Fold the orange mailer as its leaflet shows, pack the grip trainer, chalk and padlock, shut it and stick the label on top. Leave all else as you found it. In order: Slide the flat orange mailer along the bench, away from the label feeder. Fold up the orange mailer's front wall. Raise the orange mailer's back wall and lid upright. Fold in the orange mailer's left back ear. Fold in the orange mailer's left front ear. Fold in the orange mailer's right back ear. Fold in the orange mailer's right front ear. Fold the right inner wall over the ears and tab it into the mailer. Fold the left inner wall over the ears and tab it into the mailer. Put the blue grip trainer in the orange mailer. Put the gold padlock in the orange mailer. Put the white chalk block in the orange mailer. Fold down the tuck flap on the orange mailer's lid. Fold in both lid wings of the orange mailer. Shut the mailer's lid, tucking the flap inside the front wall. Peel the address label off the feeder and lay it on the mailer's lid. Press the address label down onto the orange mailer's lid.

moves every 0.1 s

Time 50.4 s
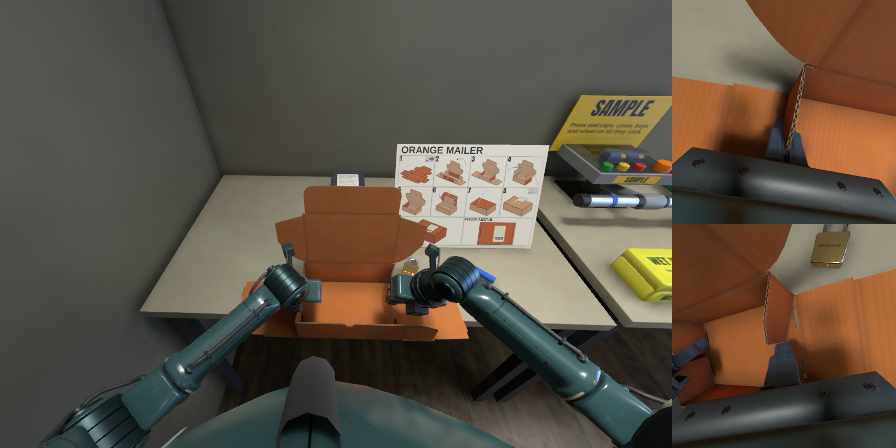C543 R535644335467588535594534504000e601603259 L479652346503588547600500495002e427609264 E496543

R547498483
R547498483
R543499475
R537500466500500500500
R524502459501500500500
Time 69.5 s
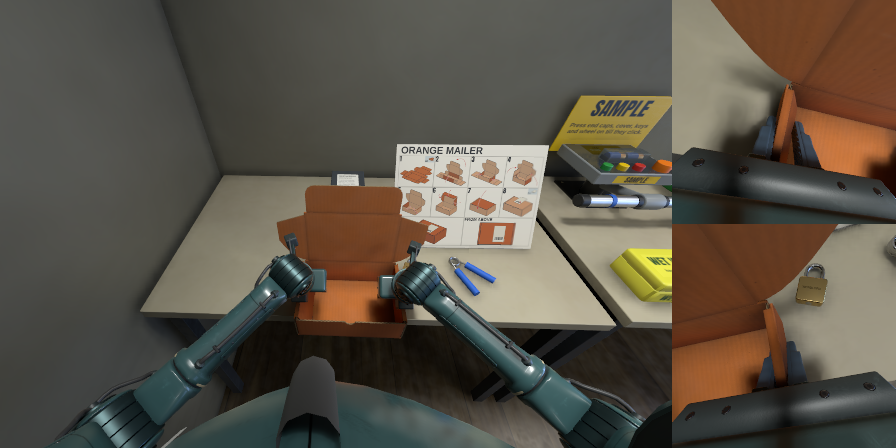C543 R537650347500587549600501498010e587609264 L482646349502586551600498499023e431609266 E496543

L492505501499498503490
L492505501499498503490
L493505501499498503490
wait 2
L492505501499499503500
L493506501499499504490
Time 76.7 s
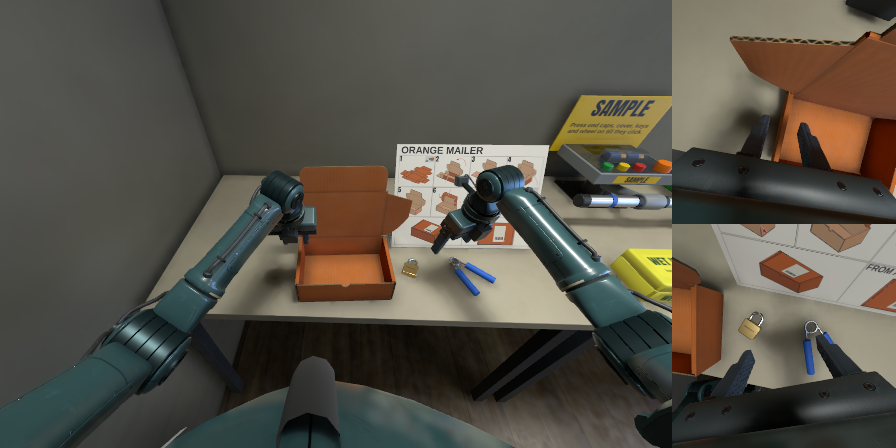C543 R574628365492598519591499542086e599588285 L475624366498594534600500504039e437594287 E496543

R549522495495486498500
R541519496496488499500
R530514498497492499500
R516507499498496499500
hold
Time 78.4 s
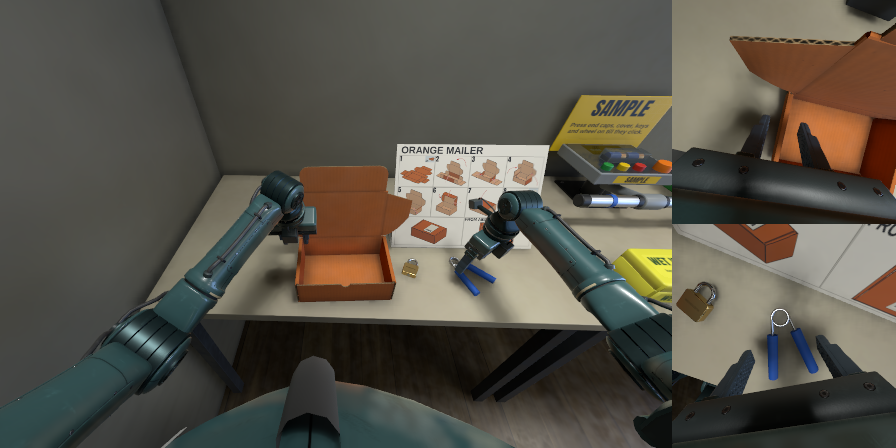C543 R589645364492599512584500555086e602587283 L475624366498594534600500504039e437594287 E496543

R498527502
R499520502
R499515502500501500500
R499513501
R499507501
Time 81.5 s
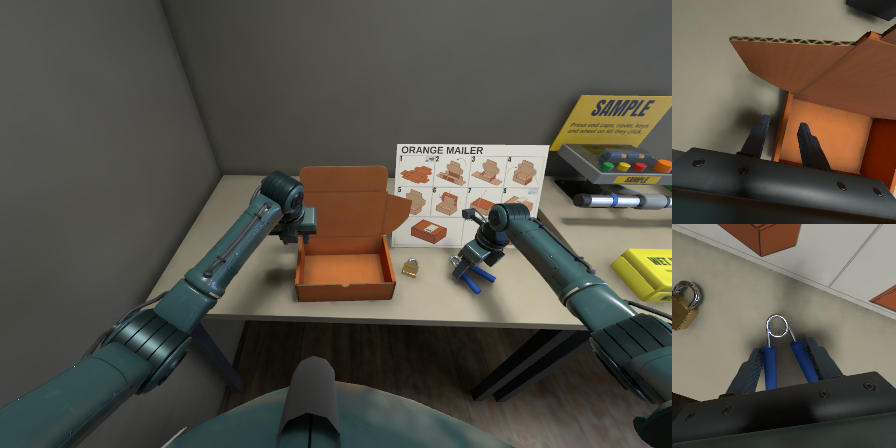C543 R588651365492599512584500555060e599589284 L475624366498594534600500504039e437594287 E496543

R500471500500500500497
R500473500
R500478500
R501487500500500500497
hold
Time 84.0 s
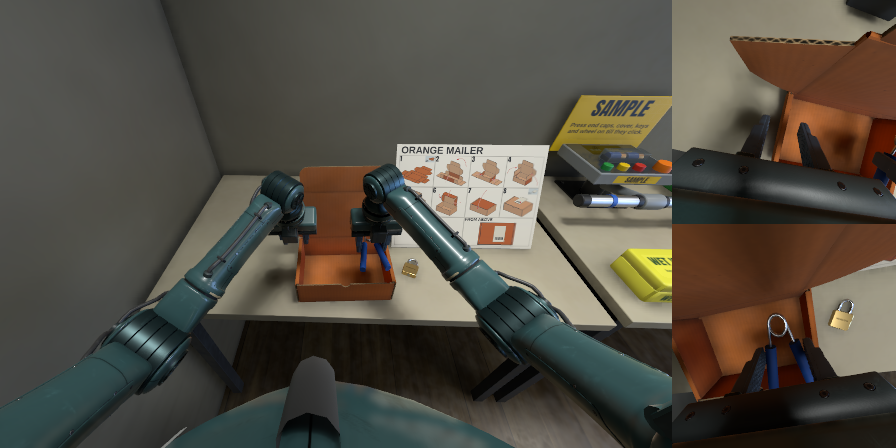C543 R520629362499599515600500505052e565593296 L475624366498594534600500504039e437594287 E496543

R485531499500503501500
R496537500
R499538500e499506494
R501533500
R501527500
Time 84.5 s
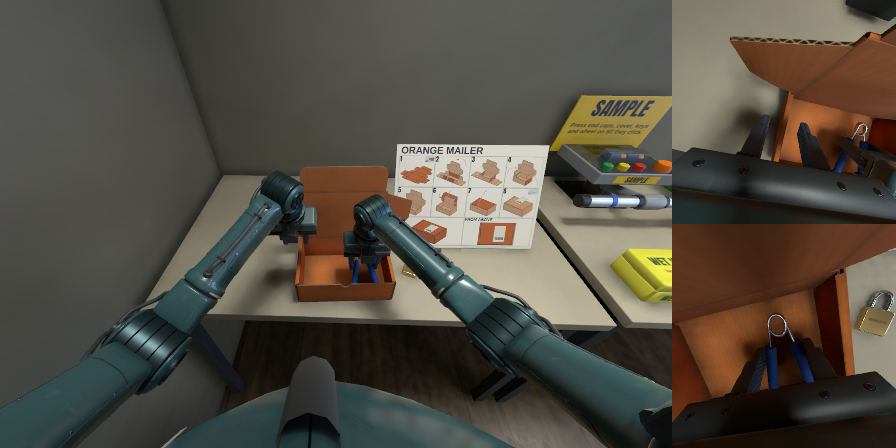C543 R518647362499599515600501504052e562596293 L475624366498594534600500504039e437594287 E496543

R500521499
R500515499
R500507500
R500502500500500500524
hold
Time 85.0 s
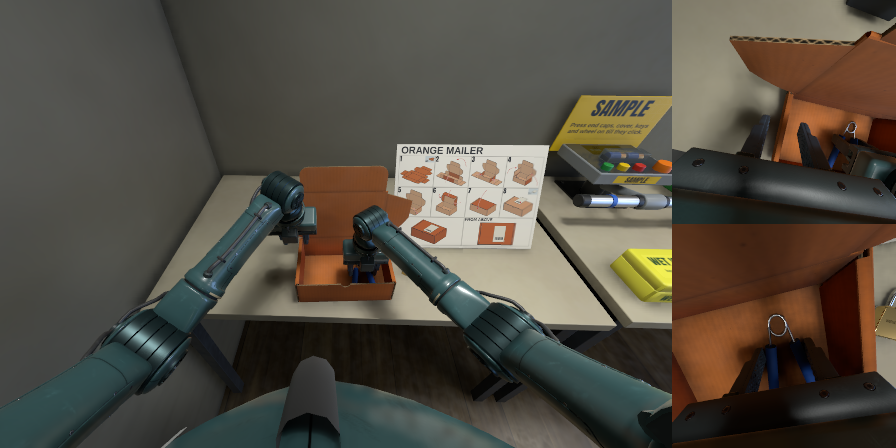C543 R517652362499599515600501504059e561598292 L475624366498594534600500504039e437594287 E496543

hold
hold
hold
hold
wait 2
R500486500 L489498495501500498500
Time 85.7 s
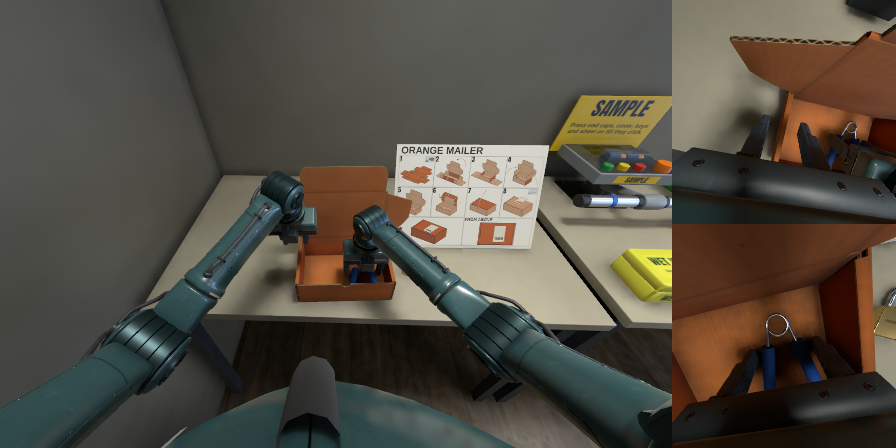C543 R518652362499599515600501504076e561598292 L475624366498594534600500504039e437594287 E496543

R500471500 L477496490503500496500
R500454501 L463494484506500494500
R502447500500501500486 L456492480507501493500
R510447500500505500500 L452491478507501492500
R521455500500510499500 L452491478507501492500
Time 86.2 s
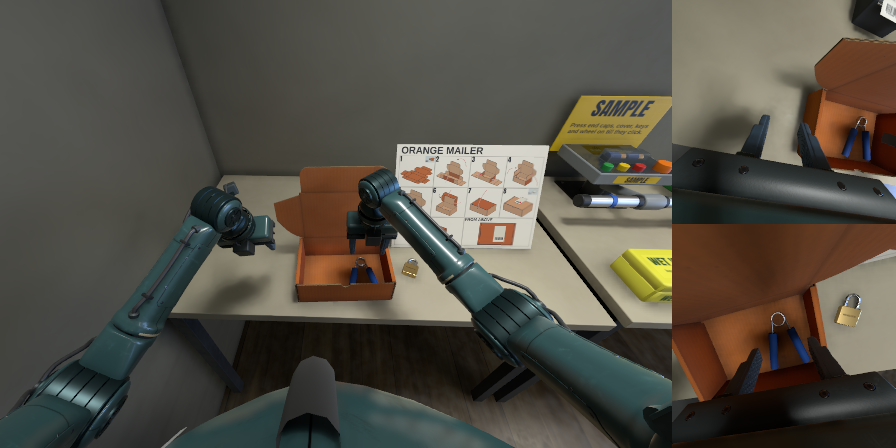C543 R521627362499599515600501499062e564594296 L454620357510589544599488503039e419601273 E496543

R536474500499516499500 L452491479508500492500
R546492500499520500500 L453491479507500493500
R551514500500523500500 L461493483506500494500
R548527500500522500500 L471495488504500495500
R541530500500518500500 L484498493502500498500
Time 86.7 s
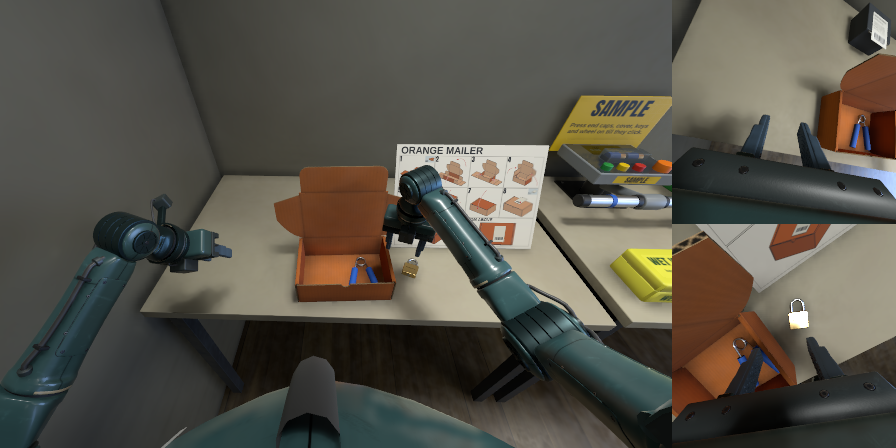C543 R544630362505599514593501463062e574596292 L434616348520582554597476501039e402603254 E496543

R530524500500514500500 L494499498
R516514500 L500500500500500500500
Re505500499
hold
hold
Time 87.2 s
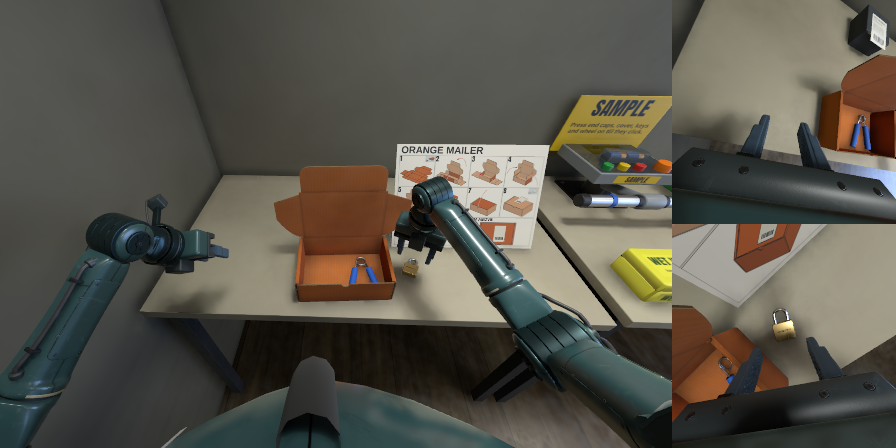C543 R550635362506599513589501455062e578597289 L434616347520582554597476500039e401602252 E496543

R500500500500500500500
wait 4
L499500499
hold
hold
hold
R500511502
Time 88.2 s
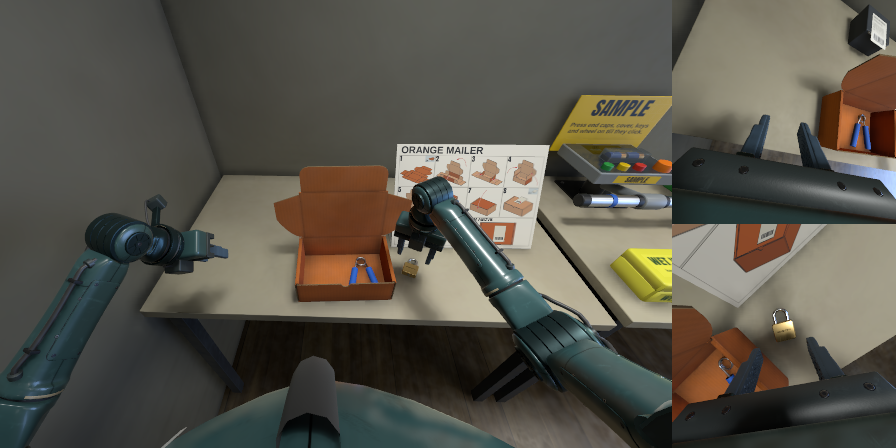C543 R550635362506599513589501455062e578597289 L433616347520582554597476500039e401602252 E496543

R501523503
R502532503500499500500
R502533503
R502529502500499500500
R502522502
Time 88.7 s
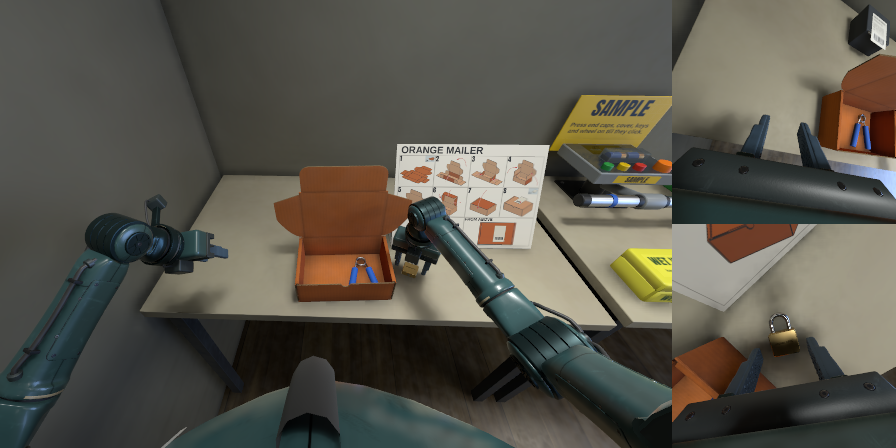C543 R551649364506599513590501456062e576599287 L433616347520582554597476501039e401602252 E496543

R501513502
hold
hold
R500499500500500500495
hold
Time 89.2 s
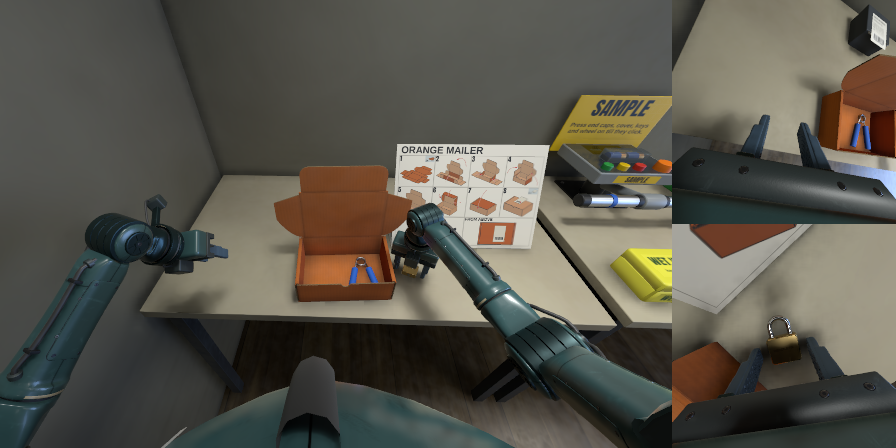C543 R551652364506599513590501456059e575599287 L433616347520582554597476500039e401602252 E496543

R500500500500500500495
R500500500500500500495
R500500500500500500495
R500500500500500500495
R500500500500500500495
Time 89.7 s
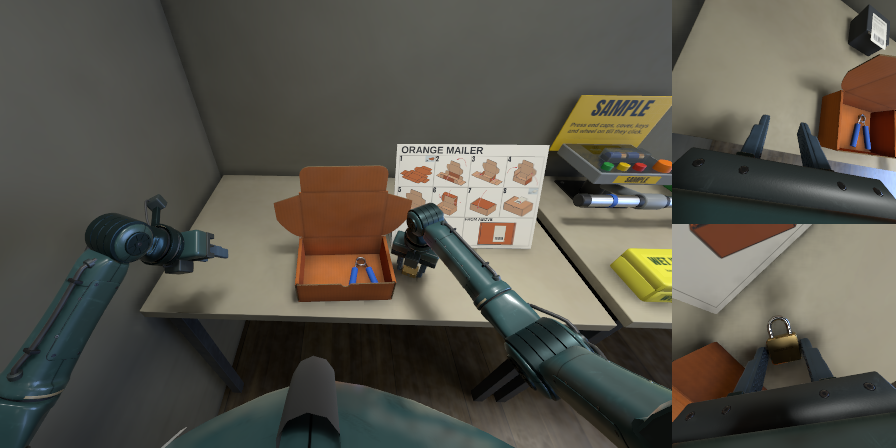C543 R551652364506599513590501456047e575599287 L433616347520582554597476500039e401602252 E496543

R500500500500500500495
R500500500500500500495
R500500500500500500495
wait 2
R500498500500500500495
R500491500
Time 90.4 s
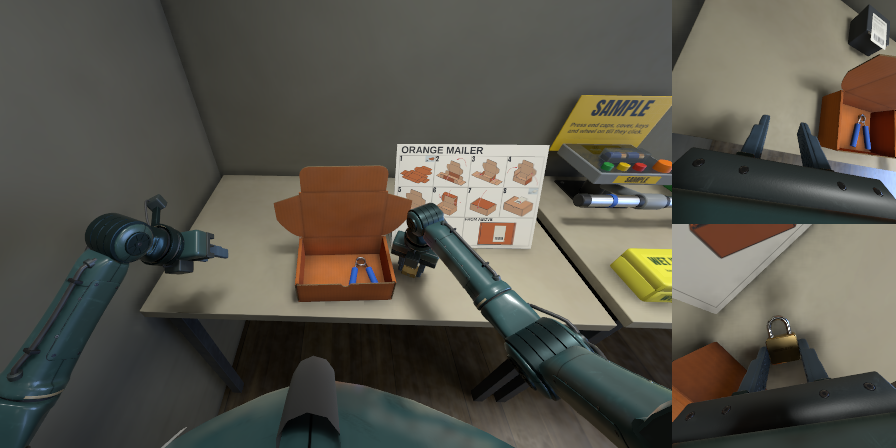C543 R551652364506599513590501456040e575599287 L433616347520582554597476500039e401602252 E496543

R500483500
R500475500
R500471500
R500473500
R500479500
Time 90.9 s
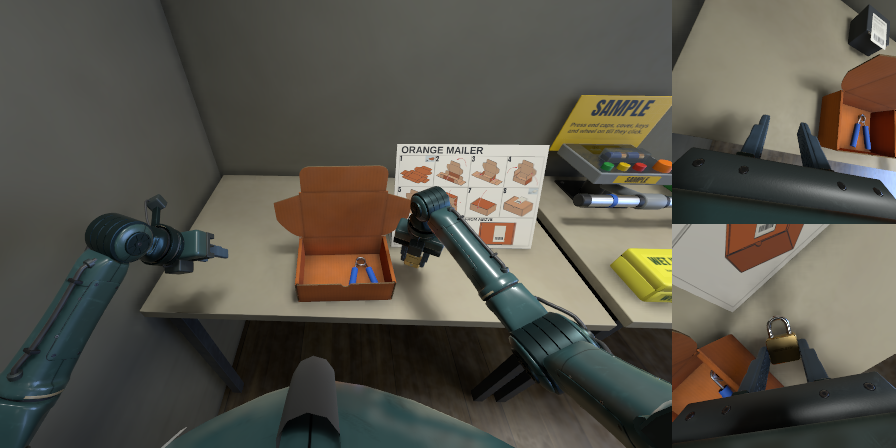C543 R551640364506599513590501456040e577598289 L433616347520582554597476500039e401602252 E496543

R500488500
hold
hold
hold
R490491496500497500500
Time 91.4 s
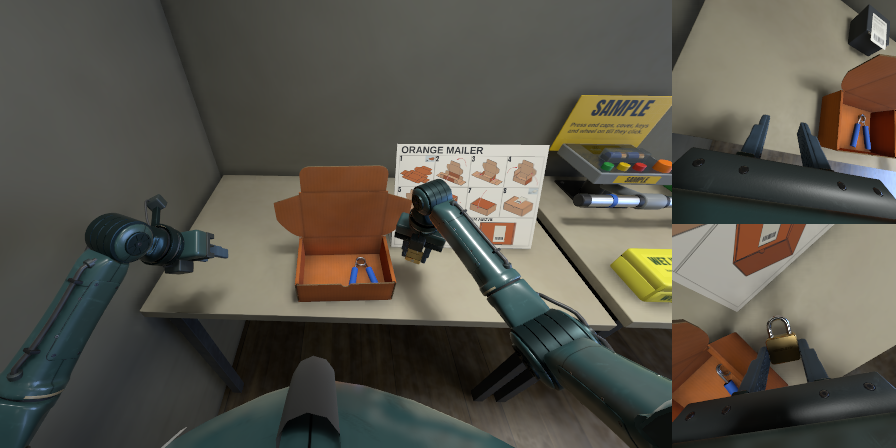C543 R551637364506599513590501456040e577597289 L433616347520582554597476500039e401602252 E496543

R478481491500495500500
R466472486501492500500 L500500500
R461469484500491500500
R456468483500490500500
R453472484500489500500e480494510
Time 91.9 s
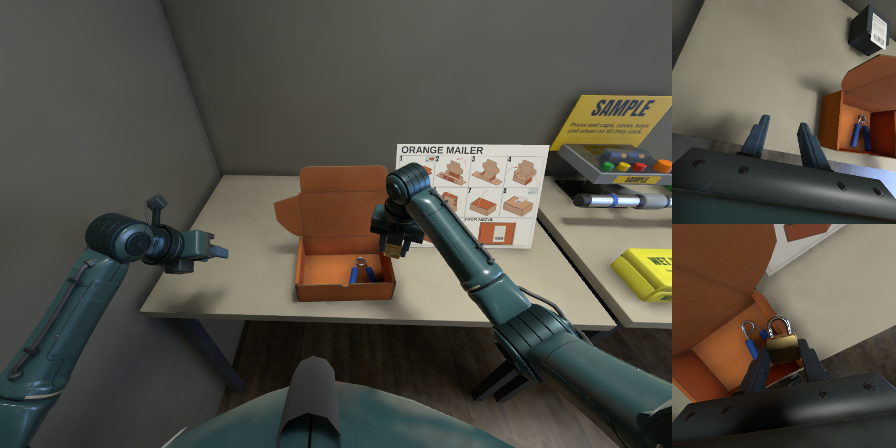C543 R531622356504599515596501471040e571597291 L433616347520582554597476501039e401602252 E496543

R450479485500488500500e477494510
R448486486499488500500
R446498488500487500500
R446509491500487500500
R448519493500488500500
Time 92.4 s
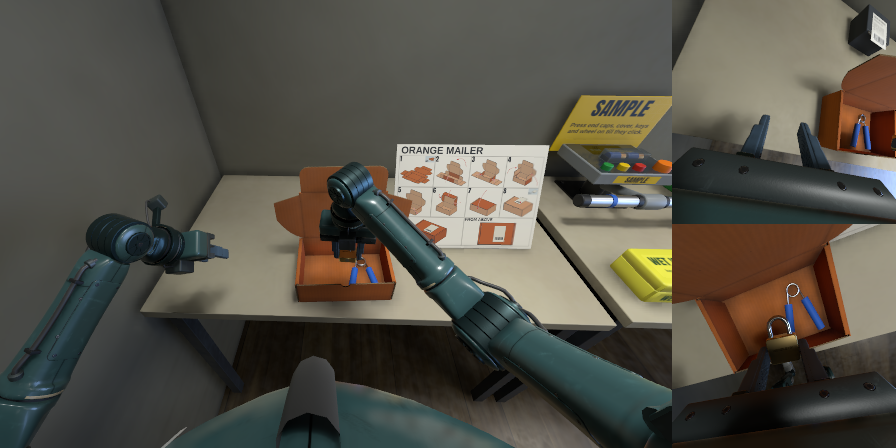C543 R504621350501599515600500494040e557595295 L433616347520582554597476501039e401603252 E496543

R453525496500489501500
R466531497500492501500
R480535498500495500500
R492539499
R498539500
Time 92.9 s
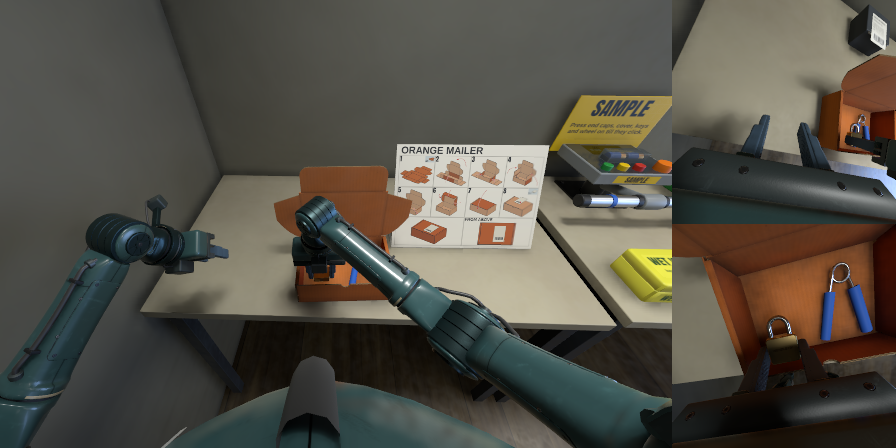C543 R491639349499599514600500504040e547596293 L433616347520582554597476501039e401603252 E496543

R500535500
R500529500
R500522500
R501515500
R500507500
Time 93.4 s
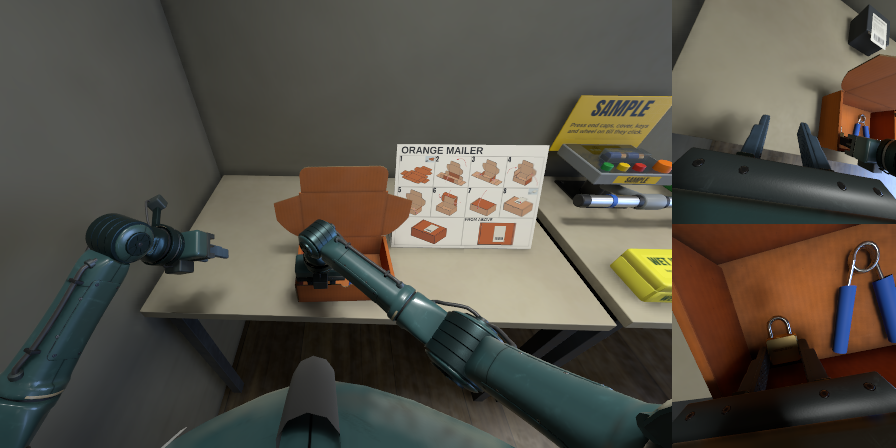C543 R491651349499599514600500504040e546599290 L433616347520582554597476500039e401603252 E496543

R500503500501500501513
R500500500
R501500500500500500500
hold
hold
hold
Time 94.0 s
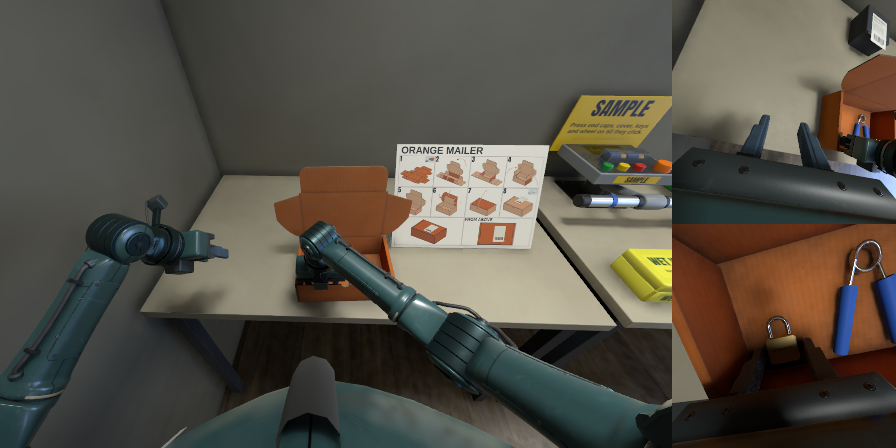C543 R491652349499599515600501504053e546599289 L433616347520582554597476500039e401603252 E496543

R500485500
R500470500
R500454501e504491511
R502446499e505489513
R510444496503501500500e511493509
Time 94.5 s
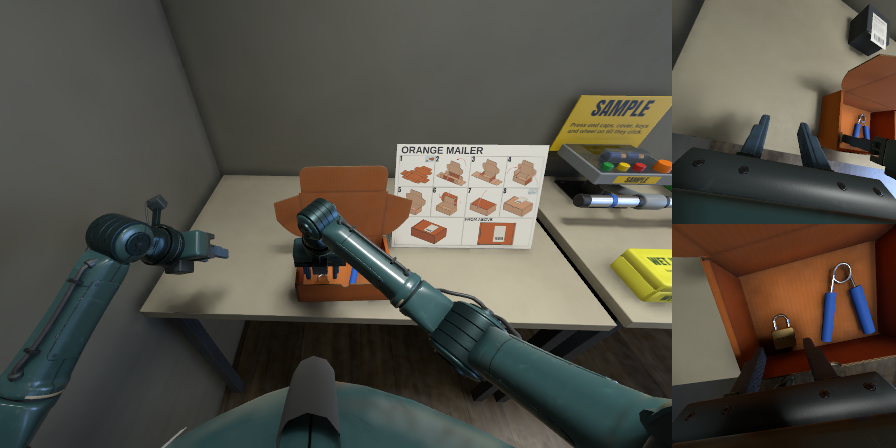C543 R491634349498599515600501504053e548596293 L433616347520582554597476500039e401602252 E496543

R520449492507501500500e520499503
R532454488511502500500
R539458485513502499500
R543462485514502499500
R545466487516502499540e544502492
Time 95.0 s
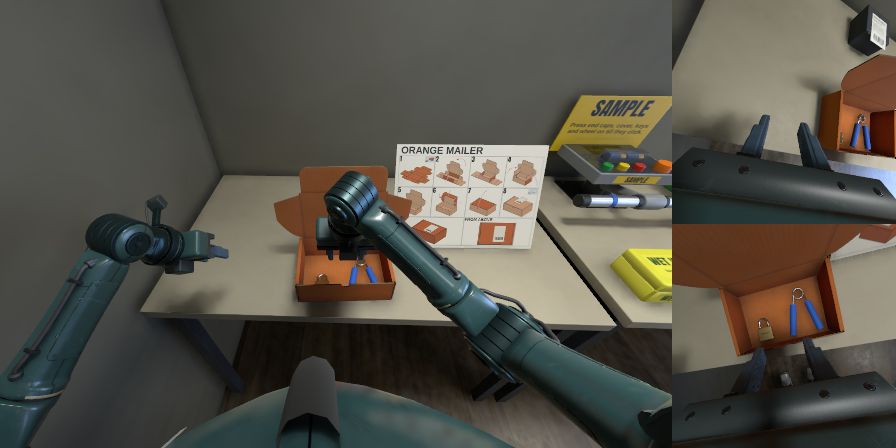C543 R507610343499594535600501501053e563598292 L433616347520582554597476500039e401603252 E496543

R551474495519503500540e553501487
R555482504522503500540
R549490508520503499540
R538494508516502499540
R520498505510501499500
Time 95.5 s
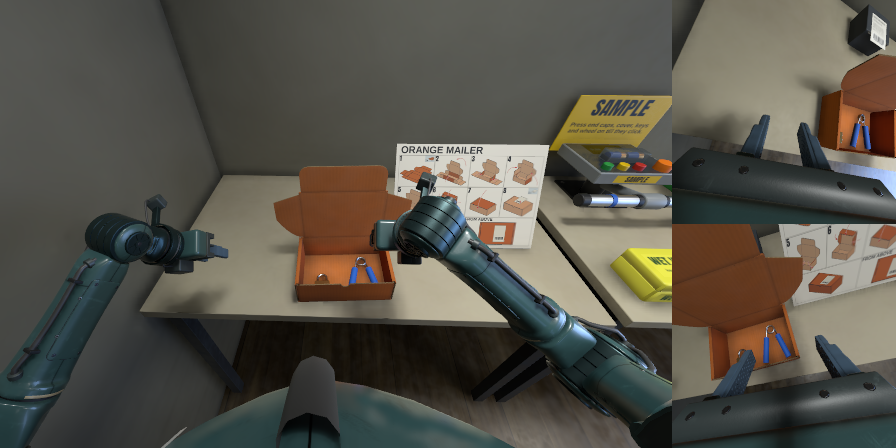C543 R532601344501577564600501497088e589598282 L433616347520582554597476500039e401602252 E496543

hold
R500500501
hold
R500500500
hold
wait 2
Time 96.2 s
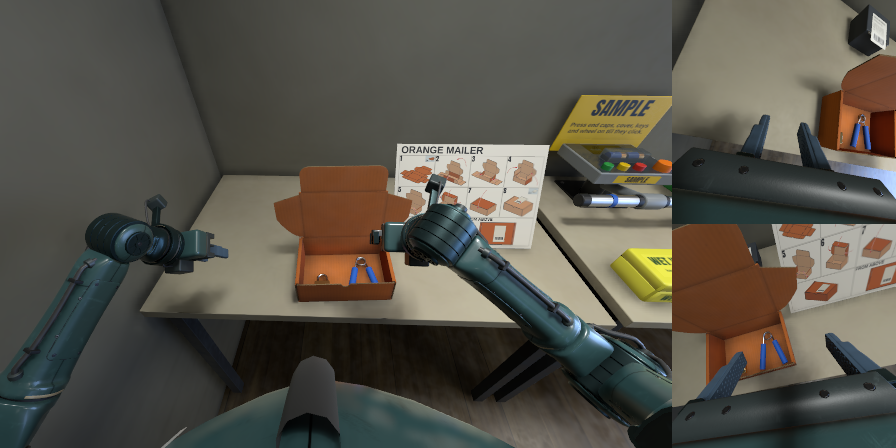C543 R534601344502574567600500497110e591598280 L433616347520582554597476500039e401602252 E496543

B499498502
B498495504
B497493507
B495491509
B494488511
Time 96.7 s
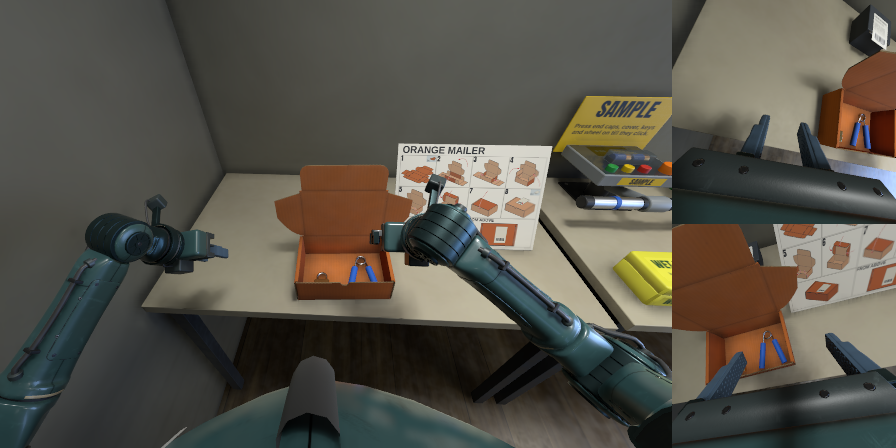C543 R534601344502575567600500497110e591598280 L433616347520582554597476500039e401602253 E496543

B493485513
B493483515
B492481517
B491479519
B490477521
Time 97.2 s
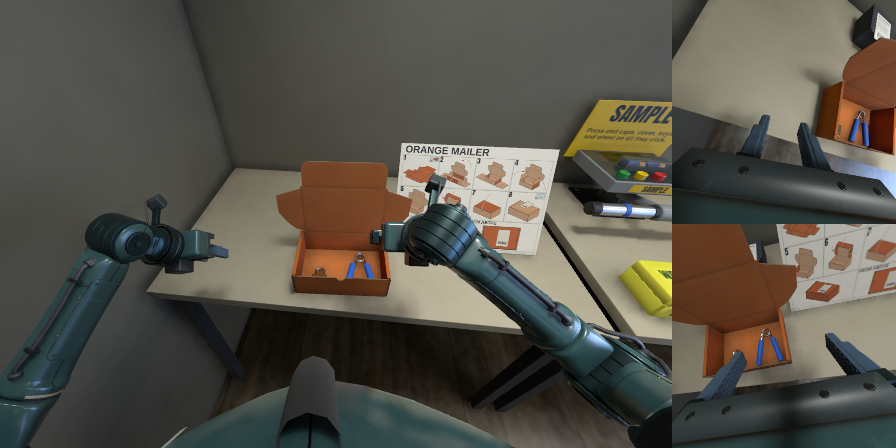C543 R534601344502574567600500497110e591598280 L433616347520582554597476500039e400602254 E496543

B489475523
B488473525
B487471526
B486470527
B486468529
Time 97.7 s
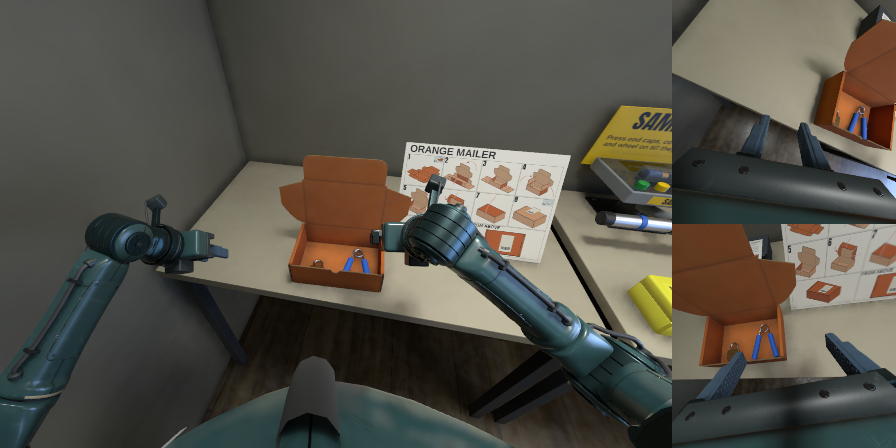C543 R534601344502574567600500497110e590598280 L433616347520582554597476500039e400602254 E496543

B486466531
B485465533
B484464534
B483462534
B483460535
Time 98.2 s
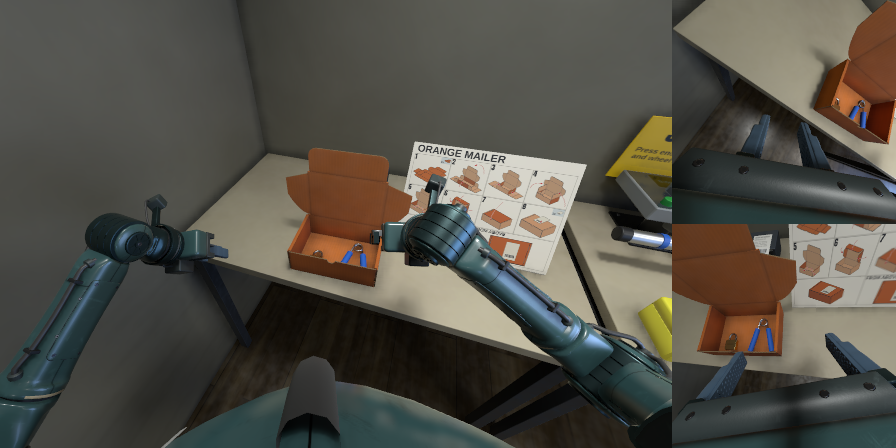C543 R534600344502574567600500497110e590598280 L434616347520582554597476500039e400602254 E496543

B483460536
B483460537
B483459537
B482458538
B482458538
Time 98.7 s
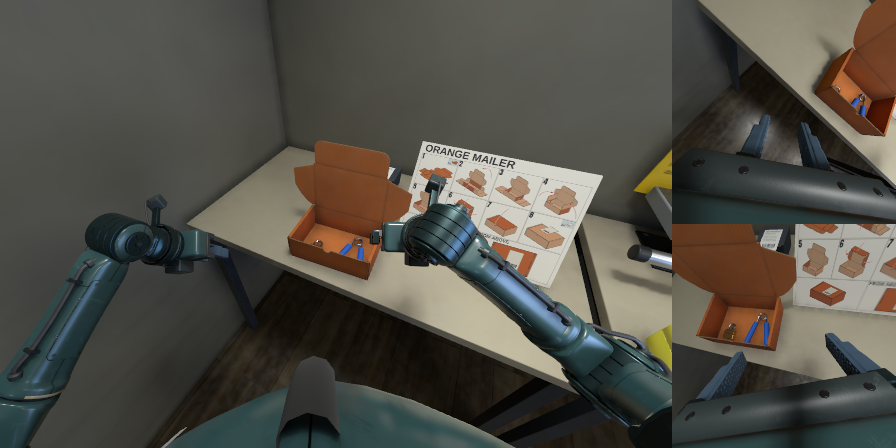C543 R534601344502574567600500497110e590598280 L433616347520582554597476500039e399602255 E496543

B482458539
B482458538
B482457538
B482457538
B482458538
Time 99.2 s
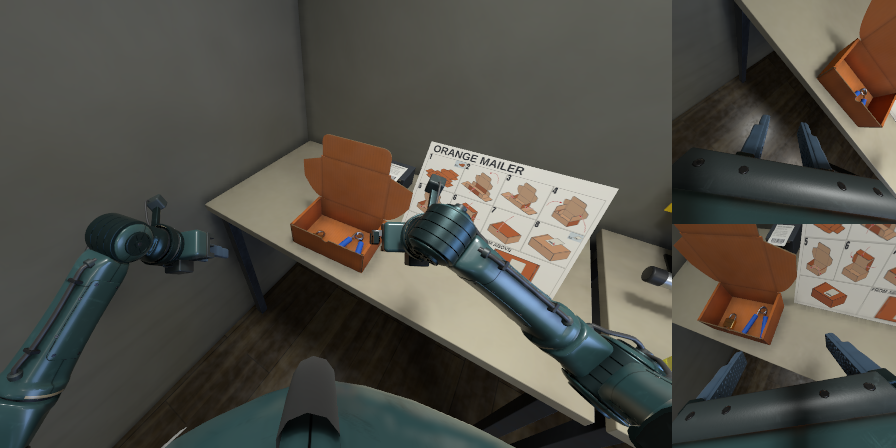C543 R534601344502574567600500497110e590598280 L433616347520582554597476500039e399602255 E496543

B482459538
B483460537
B483461536
B483461535
B484462534
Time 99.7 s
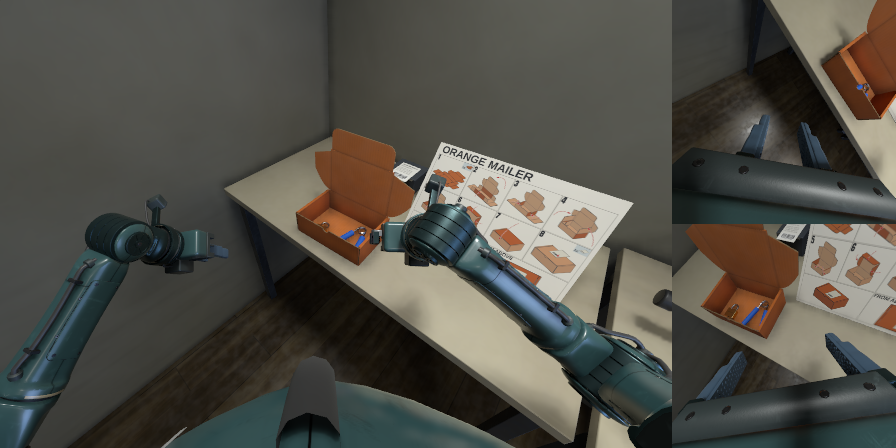C543 R534600344502574567600500497110e590598280 L433616347520582554597476500039e399602254 E496543

B485464533
B485465532
B485466531
B486468529
B486470528
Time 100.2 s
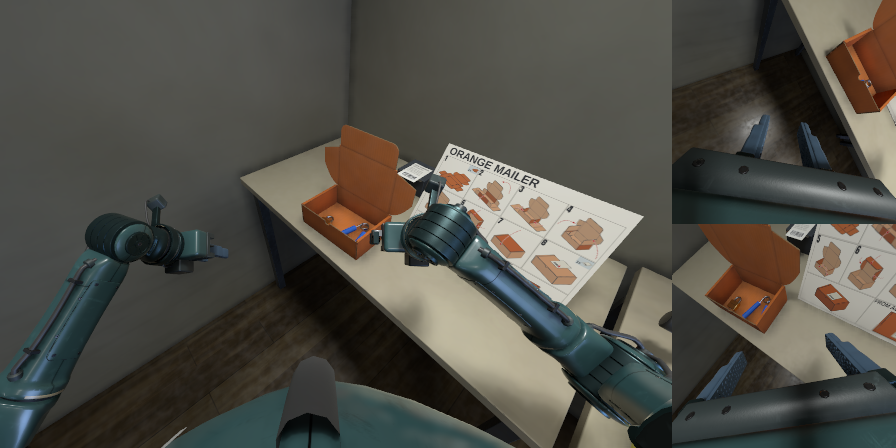C543 R534600344502574567600500497110e590598280 L433616347520582554597476500039e400602254 E496543

B487472526
B488474524
B490475522
B490477520
B491480518
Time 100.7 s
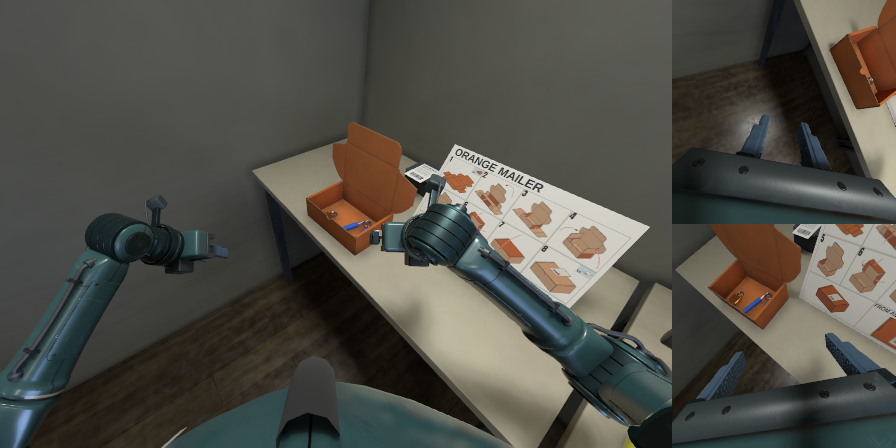C543 R534601344502574567600500497110e590598280 L433616347520582554597476500039e400602253 E496543

B492482517
B493484515
B494486513
B495489510
B496491508
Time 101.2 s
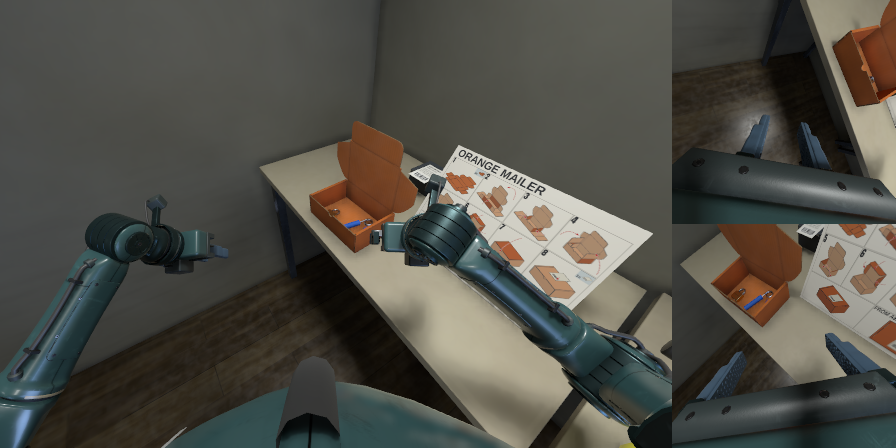C543 R534601344502574567600500497110e591598280 L433616347520582554597476500039e401602253 E496543

B497494506
B498496504
hold
B499499501
hold
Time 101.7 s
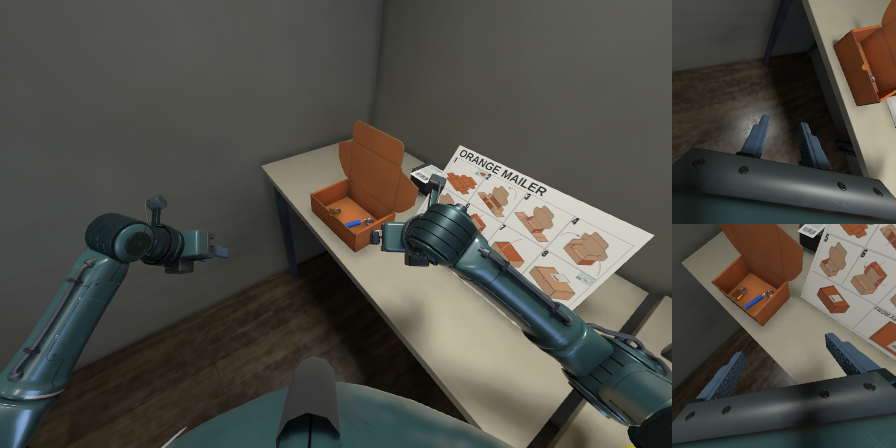C543 R534601344502574567600500497110e591598280 L433616347520582554597476501039e401602252 E496543

B499498502
B499497503
B498495504
B498495504
B497494505
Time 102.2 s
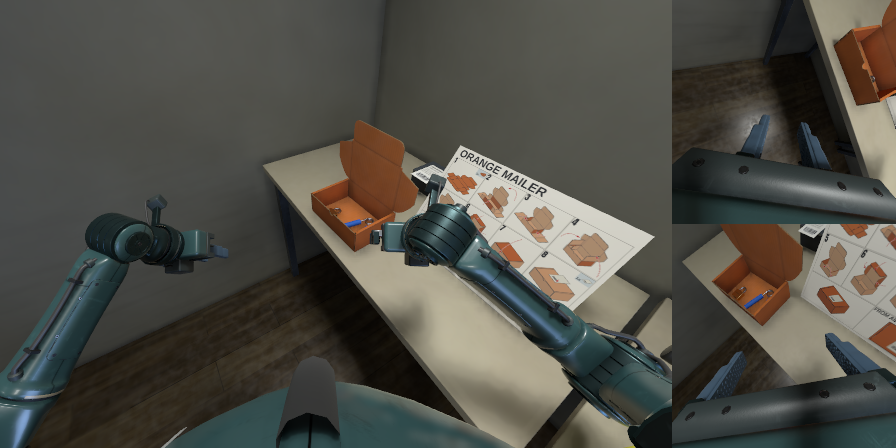C543 R534601344502574567600500497110e591598280 L433616347520582554597476500039e401602253 E496543

B497494505
B497493506
B497493507
B496492508
B496492508
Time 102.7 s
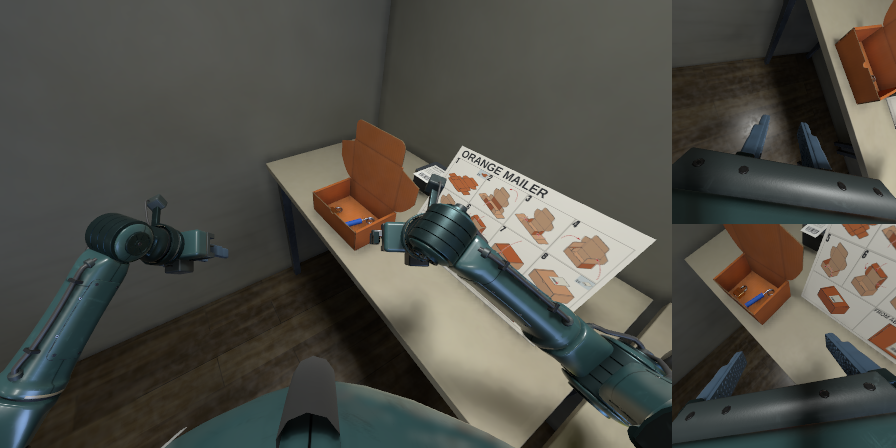C543 R534601344502574567600500497110e591598280 L433616347520582554597476500039e401602253 E496543

B496491508
B496491508
B495490509
B495490509
B495490509
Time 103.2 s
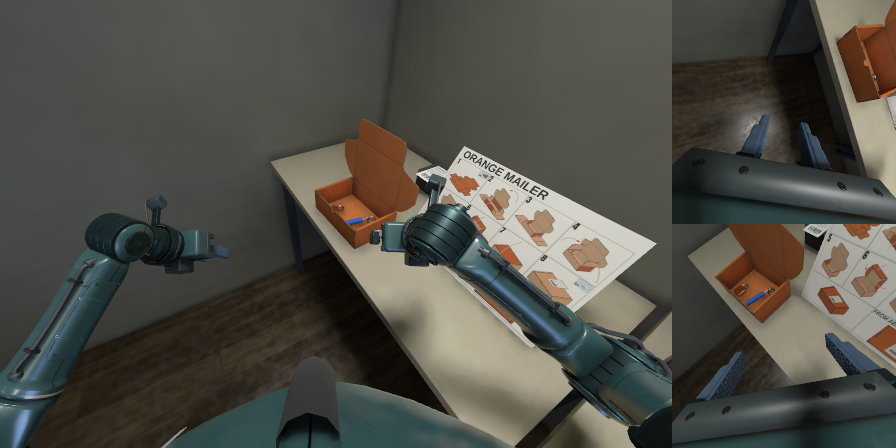C543 R534600344502574567600500497110e591598280 L433616347520582554597476500039e401602253 E496543

B496490509
B496490510
B496490509
B495490509
B495490509
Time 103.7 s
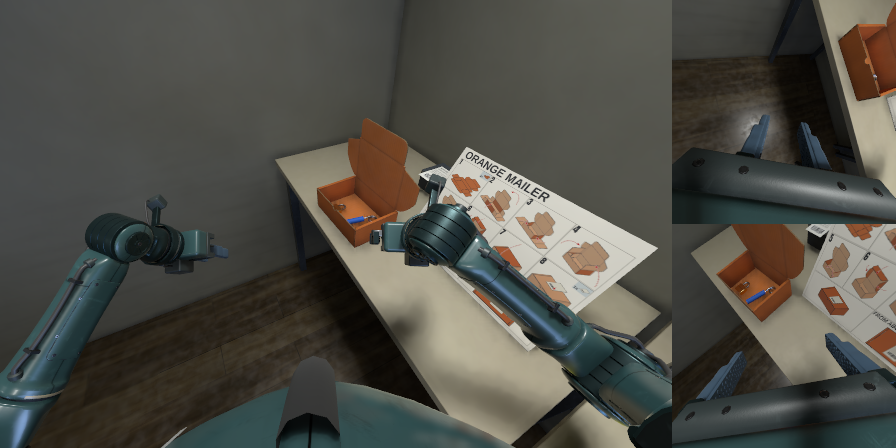C543 R534601344502574567600500497110e591598280 L433616347520582554597476500039e401602253 E496543

B496490509
B496491508
B496492508
B496492507
B497493507
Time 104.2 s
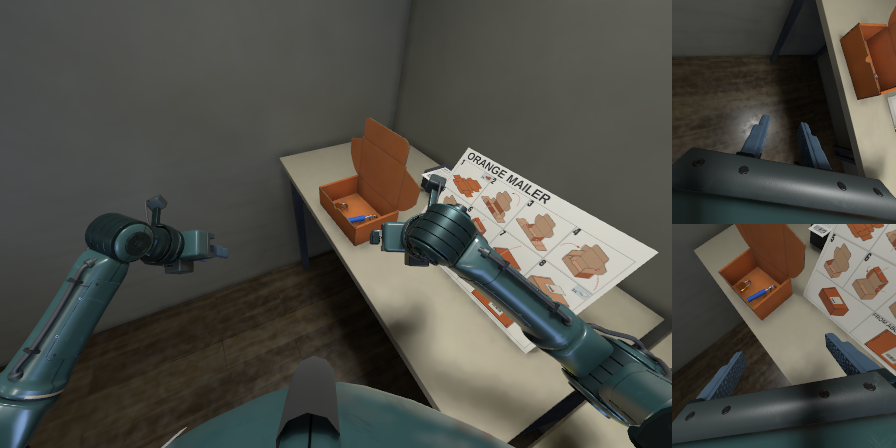C543 R534600344502574567600500497110e591598280 L433616347520582554597476500039e401602253 E496543

B497493506
B497494506
B497495505
B498496504
B499496503
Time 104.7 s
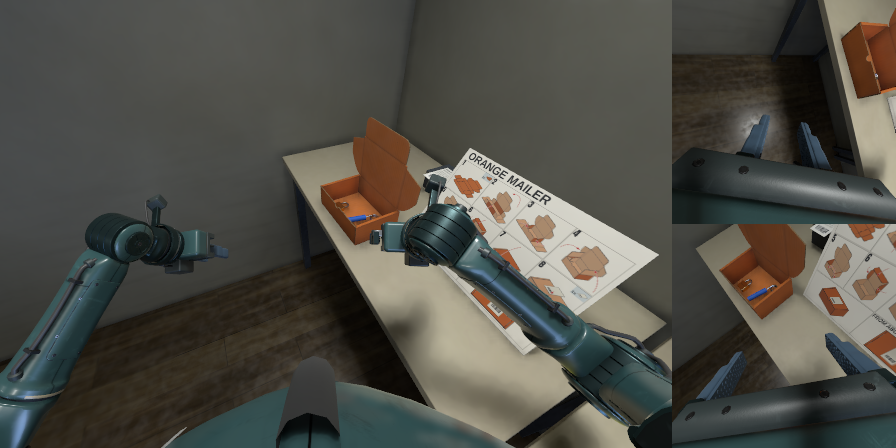C543 R534600344502574567600500497110e591598280 L433616347520582554597476500039e401602253 E496543

B499497502
B499498502
hold
hold
hold
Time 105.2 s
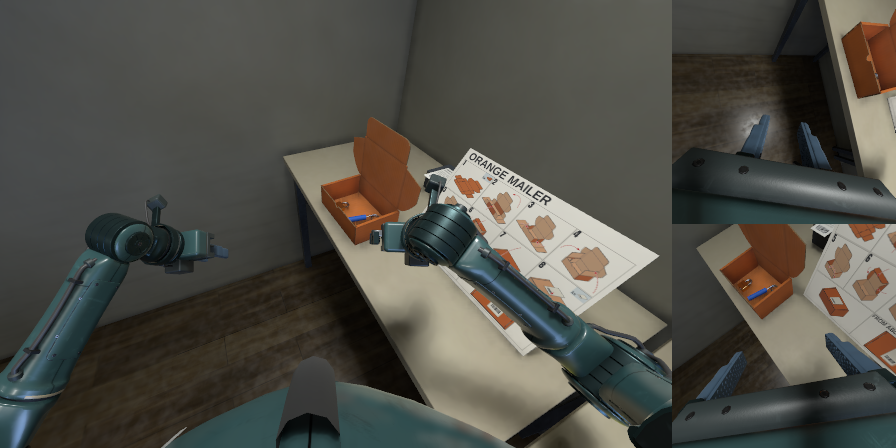C543 R534601344502574567600500497110e591598280 L433616347520582554597476500039e401602252 E496543

hold
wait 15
R512495504500498500500
R524490508499496499500
R535486511499494499500
R541483513499493499500
